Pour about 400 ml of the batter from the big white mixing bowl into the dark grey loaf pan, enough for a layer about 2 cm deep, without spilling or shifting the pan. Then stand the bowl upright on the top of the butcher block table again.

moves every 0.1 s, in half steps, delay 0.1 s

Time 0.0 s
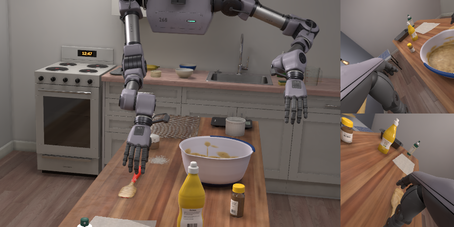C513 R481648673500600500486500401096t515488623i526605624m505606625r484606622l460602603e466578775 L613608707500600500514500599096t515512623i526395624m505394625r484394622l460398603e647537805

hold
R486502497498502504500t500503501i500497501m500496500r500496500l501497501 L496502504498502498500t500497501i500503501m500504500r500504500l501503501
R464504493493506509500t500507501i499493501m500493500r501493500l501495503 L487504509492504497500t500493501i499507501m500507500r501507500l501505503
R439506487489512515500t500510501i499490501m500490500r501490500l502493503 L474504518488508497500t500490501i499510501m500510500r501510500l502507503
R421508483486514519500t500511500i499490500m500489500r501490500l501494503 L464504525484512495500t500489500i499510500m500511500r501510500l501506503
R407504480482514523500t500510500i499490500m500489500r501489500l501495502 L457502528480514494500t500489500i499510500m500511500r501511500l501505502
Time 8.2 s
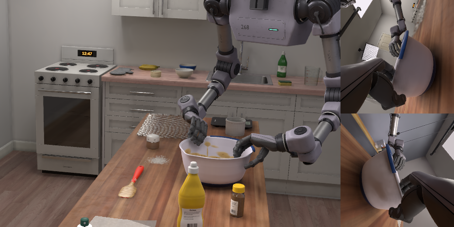C513 R528642721473570435559459431032t515523624i523570625m505570625r487570622l467571610e568581822 L568642674431571484559541430034t515479624i523430625m505429625r487430622l467429610e661590718

R502514498i500502500m500501500 L500514502t500498500m500501500
Rm500501500 Lt501492499i500503500m500502500
Ri500501500 L500500500t500500501i500499500m500499500
Lm500500501
hold
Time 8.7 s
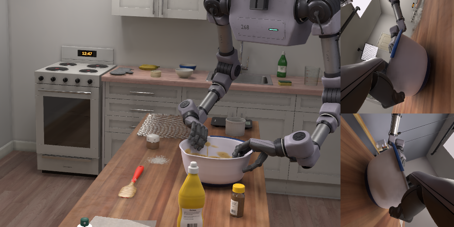C513 R528646721473571435559459431031t515524624i523570625m505570625r487570622l467571610e569583820 L568646675431571483559541430026t516472624i522433625m505431625r487430622l467429610e660590718

Lt500502500
Rt500503500i500496499m500497500r500496500l501497500 Lt500496499i500503500m500503499r500504500l501503500
Rt500504500i499494499m500496500r500495500l501495500 Lt500494499i500504500m500506499r500505500l501505500
Rt500504500i499495500m500496500r500495500l501495500 Lt500495500r500505500l501505500
Rt500504500i500497500m500496500r500495500l501495500 Lt500497500i500504500m500505500r500505500l501505500
Rt500504500i500496500m500496500r500495500l501494500 Lt500497500i500504500m500504500r500505500l501506500
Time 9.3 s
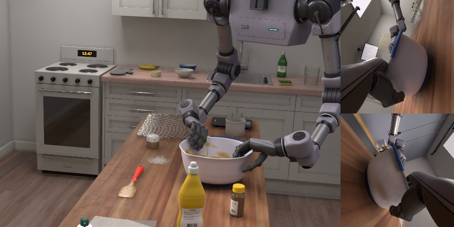C513 R528646721473571435559459431023t515527624i522565625m505566625r488566622l468567610e569582820 L568646675432571483559541430022t515471624i522434625m505435625r488434622l468433610e660590718

Ri500495500m500496500r500495500l501494500 Lt500497500i500504500m500504500r500505500l501506500
Rt500503500m500496500r501494500l500499500 Lt500497500i500504500m500505500r500505500l501506500
Rt500504500i500496500m500496500r500499500 Lt500497500i500504500m500504500r500505500l501506500
Ri500495500m500496500 Lt500496500i500504500m500505500r500505500l500501500
Rt500504500m500496500 Lt500496500i500504500m500505500r500506500
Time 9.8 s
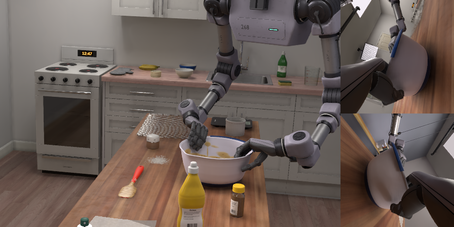C513 R528646721473571435559459431011t515533624i521559625m505560625r488561623l468564610e569582820 L568646675431571483559541430011t515467624i522440625m505442625r488442622l469440610e660590718

Rt500504500i500495500m500496500 Lt500496500i500505500m500505500r501506500l500500499
Rt500504500i500495500m500495500 Lt500501500i500505500m500505500r500501499
Rt500504500i500500499m500501500 Li500505500
Rt500504500i500501499 Lt500498500i500501500m500500499r500504498
Rt500504500 Lt501485496i500505498m500503498r500503499
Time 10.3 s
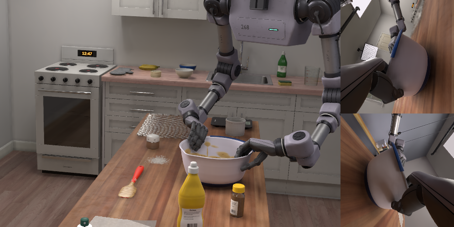C513 R528646721473571435559459431003t515538624i521555626m505556626r488561622l468564610e569582820 L568646675432571483559541430004t515466624i521446625m505447626r488443622l469440609e660590718

Rt500504500 Lt503473489i499511494m500506496r500504498l500501500
Rt500505498i500497499m500497499r500497499l500498499 Lt504467484i499515493m500509496r500506497l500502500
Rt502517492i499490496m500494497r500496498l500497499 Li499513493m500509495l500503499
Rt504528485i499484493m500491496r500494498 Lm500510495l500504499
Rt504530484i499484493l500498500 Lt505470485l500504499
Rt504529485l500498500 Li499513494l500503499
hold
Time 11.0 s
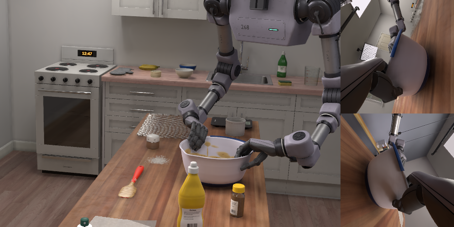C513 R528646721472571435559459431000t515543623i521554624m505556625r488561622l468564609e569583820 L568646675432571483559540430000t515462624i521449624m505448625r488444622l469439609e660590718

Rt505528485l500497499
Ll500502500
hold
Rl500499500
hold
R498498500
L498498500
hold
R498498500 Ll500503499
hold
R498496500 L498496500
R498480500 L498480500
R498460500 L498460498
R498438498 L498438496
R496422496 L499422494
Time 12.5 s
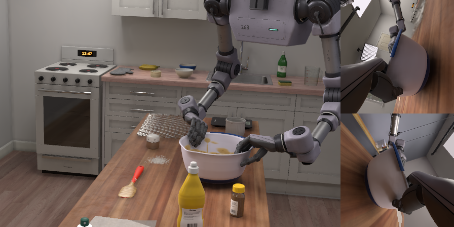C513 R528641721473571435559460430000t515542623i521554624m505556625r488561622l468564609e568582822 L567641675432571483559540430000t515462624i521449624m505448625r488444622l469440609e661590718

R489410487498498500500 L495410488500496502500
R482412476498496500500 L490410479500494502500
R473412466498494500500 L482410470502494502500
R468416457498494500500 L479416464502494502500
R464422451498494500500t505527486m500492496r500494498l499498500 L475422460500492502500
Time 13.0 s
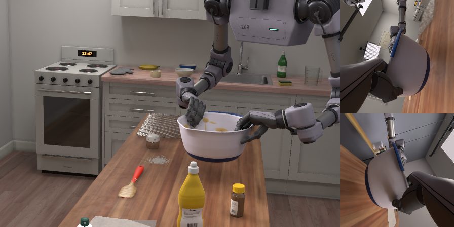C513 R524619715475571435562460432000t515543623i521554624m505556625r488561622l468564609e560580828 L565619670433572481561540432000t515462624i521449624m505448625r488444622l469440609e667588714

R462426447498492498500 L474428456500490502500t505470485l499502500
R459430444498492498500 L472432453502490502500
R455434440498492500500l499498500 L470434451502492502500
R453440436498492500500 L470440449500490502500i499512494r501507497l500503499
R453444436498492500500l499498500 L470446449500490502500
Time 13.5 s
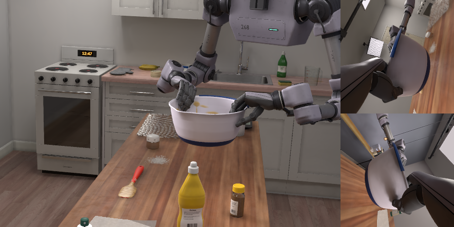C513 R513601700480571433566460437000t515542623i521554624m505556625r488560622l468564609e540585818 L557601658434572477566540437000t515462624i521449624m505448625r488443622l469439609e663589701

R457454442498492500500l499497499 L472454453500490502500
R462462449498492500500 L476462458500492502500
R471472459l499498500 L481474468502494502500l499502500
R478480472498498498500l499499500 L488482477502494502500
R489490485 L495490488
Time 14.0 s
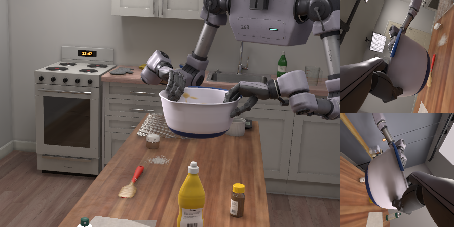C513 R504591687484571432570460441000t515542623i521554624m505556625r488560622l468564609e526589799 L551591647436571473570540441000t515462624i521449624m505448625r488444622l469439609e656590690

Rl499498500 Ll500503499
R498496500498500500500l499498500
Rl499498500
R498494500l499497499 L500494500
R498478500l499497499 L500478498
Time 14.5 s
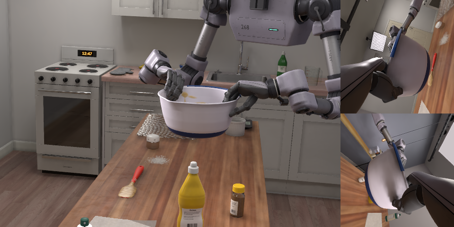C513 R503591685484571432571460442000t515542623i521554624m505556625r488560622l468564609e525590796 L550591646436571472570540442000t515462624i521449624m505448625r488443622l469439609e655590689

R498462498l499498500 L500462496
R496456496l499499500 L499458494
R498464498r500494498l499499500 L499464494
R498478500l499497500 L500478496
Rl499498500 L500490498
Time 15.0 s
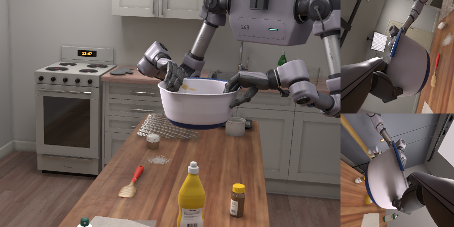C513 R503583685484571432571460442000t515542623i521554624m505556625r488560622l468564609e521588795 L550583646436571472570540442000t515462624i521449624m505447625r488443622l469439609e655588685

Rl499498500
Rl499497499
Rl499497499
Rl499497499 B504498504
Rl499498500 B511494511
Rl498499500 B520490520
Rl498499500 B528487527
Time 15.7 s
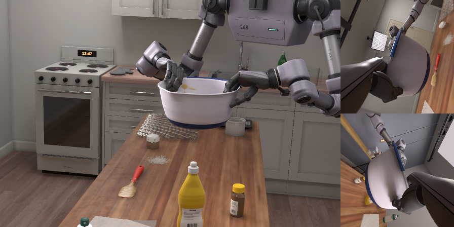C513 R501583681486571431572460443000t516542623i521554624m505556625r488560622l468563609e515588790 L549583644436571471572540443000t515462624i521449624m505447625r488443622l469439609e652588684

Rl499498500 B536484535
Rl499498500 Lt505471486r501508496l499502500 B542481541
Rl499498500 B547479547
Rt504527486r500493497l499497499 B554476553
Rl499497499 Ll500503499 B559474557
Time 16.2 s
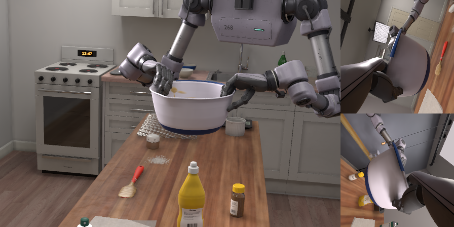C513 R492583657496571430580460455000t516542623i521554624m505556625r488560622l468564609e487588764 L545583626442571462579540455000t515462624i521449624m505448625r488444622l469439609e640588681

Rl498498500 B561474559
Rr500494498l498499500 B563474561
Rl498499500 B565473564
Rl498498500 B564472563
Rl498498500 Li499511495l499502500 B563473561
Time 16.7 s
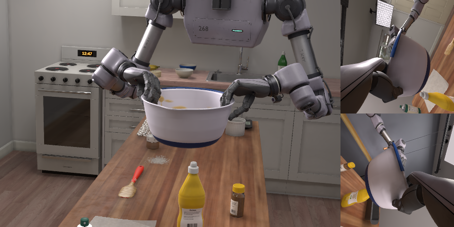C513 R485583615512571431588460474000t515542623i521554624m505556625r488560622l468564609e456588719 L544583598452571449588540474000t515462624i521449624m505448625r488444622l469440609e624588673

Rl498498500 B560474559
R500496500l498498500 B557475556
Rt504526487l498498500 B552477551
Rl498497499 Ll500503499 B547480546
Rl498497499 B542482542
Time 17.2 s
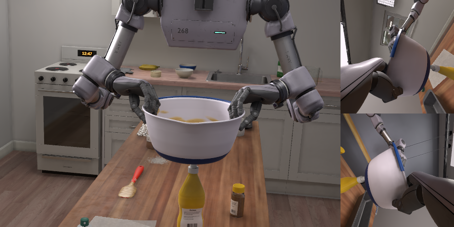C513 R487583578527571435591460493000t515542623i521554624m505556625r488560622l468564609e438588674 L548583573464571440591541493000t515462624i521449624m505448625r488444622l469439609e611588664

Rl498498500 B535484535
Rl498499500 B528487528
Rr500493497l498499500 B520490519
Rl498498500 B511494511
Rl498498500
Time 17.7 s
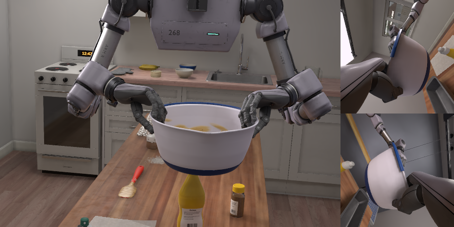C513 R492583559533571438592460503000t515542623i521554624m505556625r488560622l468564609e433588654 L553583561470571437591540502000t515462624i521449624m505448625r488444622l469440609e606588659

Rr500494497l498498500
Rl498498500
Rl498498500
Rl498498500
Rr500495498l498497499
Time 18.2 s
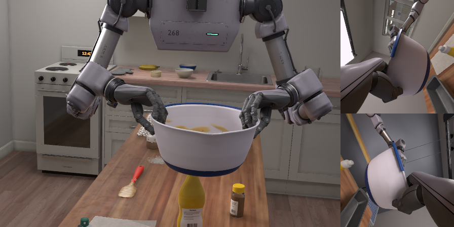C513 R492583558534571438591460503000t515542623i521554624m505556625r488560621l468564609e432588653 L553583561471571436591540503000t515462624i521449624m505448625r488444622l469440609e606588659

Rl498497499
Rl498498500
Rl497499500
Rl497499500
R500492500502500500500l498498500 L500492500502500500500
R500484502508500501500l498498500 L500484502508500501500
R500482502516500499500l498498500 L502480502516500501500l499502500
R500490502524500500500l498498500 L502490502524498502500
R500504502528500500500l498498500 L502502500528498502500
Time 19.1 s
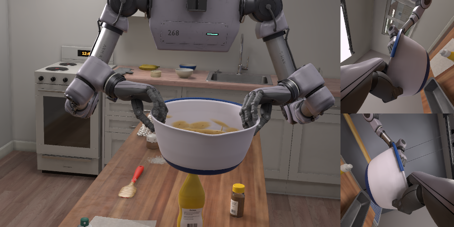C513 R492581559533577445592461500000t515542623i521554624m505556625r488560621l468564609e431588650 L553581561471577443592540506000t515462624i521449624m505448625r488444622l469440609e607587656

R500516500528502500500l497498500 L500514500528498502500
R500522498530502499500l497498499 L502524498530498503500
R499526494530500499500l497498499 L503526494530498503500
R499528490530500501500t505526487l497498500 L503528490532498503500
R501528488530500501500l497500500 L503530488530498501500
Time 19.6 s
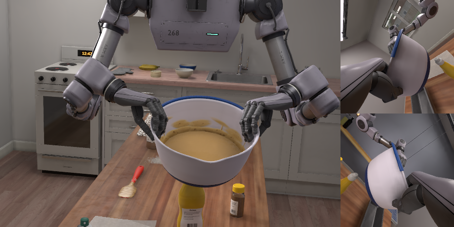C513 R492589559532590470592463489000t515542623i521554624m505556625r488560621l468564609e436588641 L553589562470590468591537518000t515462624i521449624m505448625r488444622l469440609e604587647

R501532488530502501500l497499500 L503532488530498501500
R499534484530502501500l497499500 L503532484530498503500
R500534482530500501500l497499500 L504534482530498503500
R500536478530500501500l497499500 L504538478530498501500
R500540478530502501500l497499500 L504540476530498501500
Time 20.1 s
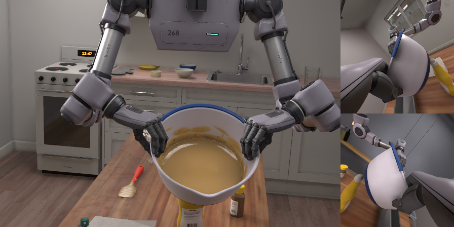C513 R492598557532595494593468480000t515542623i521554624m505556625r488560621l468564609e441587634 L553598559469595492591532527000t515462624i521449624m505448625r488444621l469440609e599587640

R500544476530502501500i499484493l497499500 L504542476532498501500
R500542478530502503500l497499500 L504542478530498501500
R500536482526500502500l497499500 L502536482526498500500
R499530486520500502500l497499500 L501530486522498500500
R499520488514502501500l497499500 L503520488514498501500
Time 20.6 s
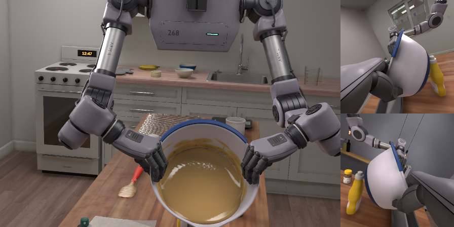C513 R493611553530593519593476472000t515542623i521554625m505556625r488560621l468564609e446584624 L554610555468593517591524534000t515462624i521449624m505448625r488444621l469440609e594584630

R499512490510502501500l497499500 L503512490510498501500
R499504494l497499500 L503504494
R498496498502500500500l497499500
Rm500492496l497499500 Ll500503499
Rt505527487l497499500
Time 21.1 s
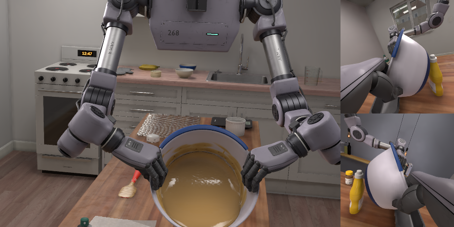C513 R493614552530592525593478471000t515542623i521554625m505556625r488560621l468565609e448583621 L554614554468592523591523536000t515462624i521449624m505448625r488444621l469440609e593583626

Rl497499500
Rl497499500 Ll499502500
Rl497499500
Ri499484492l497499500
Rt506527487l497499500
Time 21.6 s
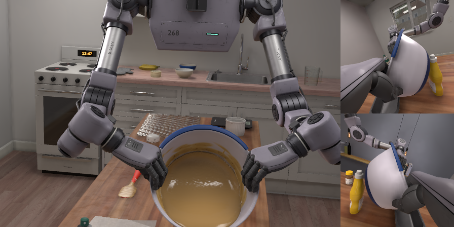C513 R493614552530592525593478471000t515542624i521554625m505556625r488560621l468565609e448583621 L554614554468592523591523536000t515462624i521449624m505448625r488444621l469440609e593583626

Rl497499500 Ll499503499
Rl497499500
Rl497499500
Rl497499500 Ll499502500
Rl497499500
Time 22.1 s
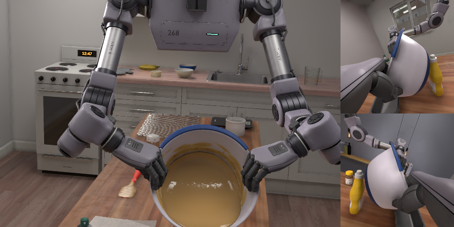C513 R493614552530592525593478471000t515542624i521554625m505556625r488560621l468565609e448583621 L554614554468592523591523536000t515462624i521449624m505448625r488444621l469440609e593583626

Rl497499500
Rl497499500
Rl497499500 Ll499503499
Rl497499500
Rl497499500
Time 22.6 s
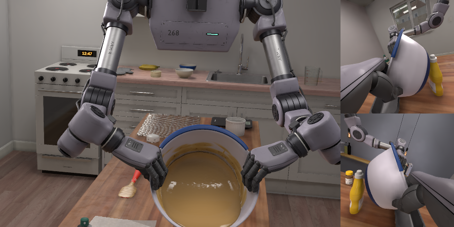C513 R493614552530592525593478471000t515542624i521554625m505556625r488560621l468565609e448583621 L554614554468592523591523536000t515462624i521449624m505448625r488444621l469440609e593583626

Rl497499500 Ll499502500
Ri499483492l497499500 Ll499501500
Rl497499500 Ll499502500
Rl497499500
Rr500496498l497499500
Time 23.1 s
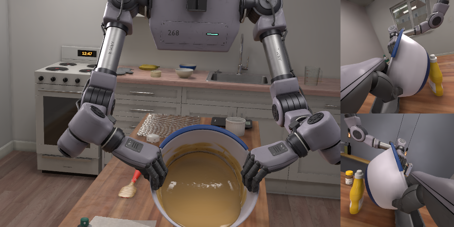C513 R493614552530592525593478471000t515542624i521554625m505556625r488560621l468565609e448583621 L554614554468592523591523536000t515462624i521449624m505448625r488444621l469439609e593583626

R498496496l497499500 Lt506471486l499503499
R499500494504502500500l497499500 L503498494504498500500l499503499
R499502492508502501500l497499500 L501502490510498499500m500510494l499502500
R499498490510502499500l497499500 L501500488512498499500l499501500
R499494488510500499500r500496499l497499500 L503494488510498501500l499502500
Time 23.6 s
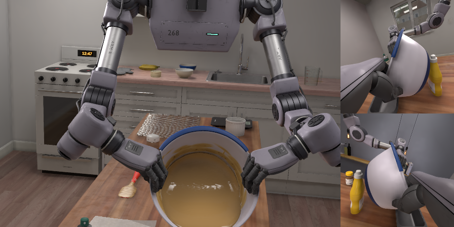C513 R493615551530591529593479469000t515542624i521554625m505556625r488561621l468565609e448582619 L554615553468591527591521537000t515462624i521449624m505448625r488444621l469439609e593582625

R499490488510500501500l497499500 L503490488510498501500i499510495m500510495l499503499
R499488490510500501500l497499500 L503488488512498499500l499503499
R499488490510502501500m500491496l497499500 L501488488512498499500l499502500
R499488490510502501500l497499500 L501486488510498501500l499501500
R499490492506500501500l497499500 L501488492506498501500l499502500
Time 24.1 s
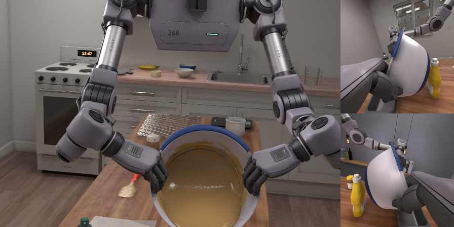C513 R493613549530588537593482467000t515542624i521554625m505556625r488561621l468565609e449579614 L554613551468588536590518539000t515462624i521449624m505448625r488444621l469439609e592579619

Rl497499500 Ll499503499
Rl497499500 Ll499503500
Rl496499500 Ll499502500
Rl496499500 Ll499502500
Rl496499500 Ll499503499
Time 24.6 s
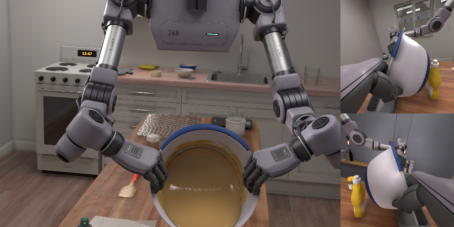C513 R493613548530587539593483467000t515542624i521554625m505556625r488561621l468565609e450578612 L554612551468587537590517539000t515462624i521449624m505448625r488444621l469439609e592578618

Ll499503499
Ll499503499
Ll499502500
Ll499502500
Ll499502500
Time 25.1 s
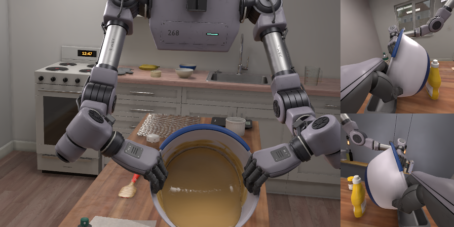C513 R493613548530587539593483467000t515542624i521554625m505556625r488561621l468565609e450578612 L554612551468587537590517539000t515462624i521449624m505448625r488444621l469440609e592578618

Ll499503499
Ll499503499
Ll499502499
Ll499501500
Ll499501500
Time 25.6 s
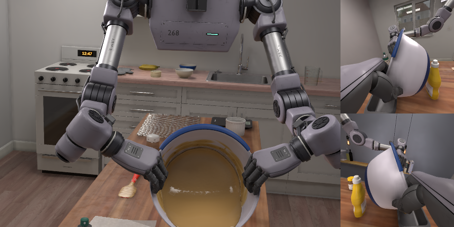C513 R493613548530587539593483467000t515542624i521554625m505556625r488561621l468565609e450578612 L554612551468587537590517539000t515462624i521449624m505448625r488444621l469440608e592578618

Ll499501500
Ll499502500
Lm500511494l499502500
Ll499502500
Ll499503499
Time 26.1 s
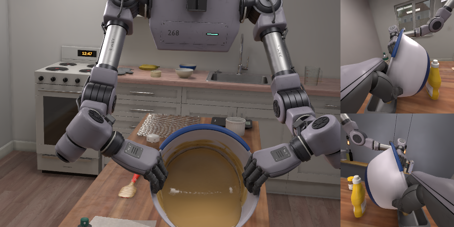C513 R493613548530587539593483467000t515542624i521554625m505556625r488561621l468565609e450578612 L554612551467587537590517539000t515462624i521449624m505448625r488444621l469439609e592578618

Ll499503499
Ll499502500
Ll499501500
Ll499502500
Ll499503499
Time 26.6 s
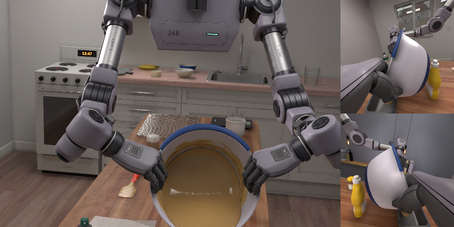C513 R493613548530587539593483467000t515542624i521554625m505556625r488561621l468565609e450578612 L554612551467587537590517539000t515462624i521449624m505448625r488444621l469439609e592578618

Ll499502500
Ll499502500
Ll499502500
Li499510496l499503499
Ll499503499
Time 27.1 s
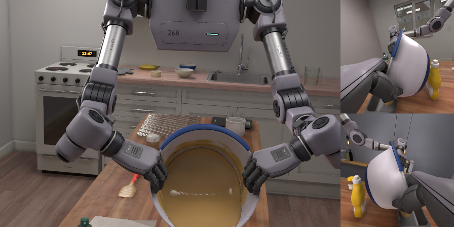C513 R493613548530587539593483467000t515542624i521554625m505556625r488561621l468565609e450578612 L554612551467587537590517539000t515462624i521449624m505448625r488444621l469439609e592578618

Ll499503499
Li499510495l499502500
Ll499501500
Ll499502500
Ll499502500
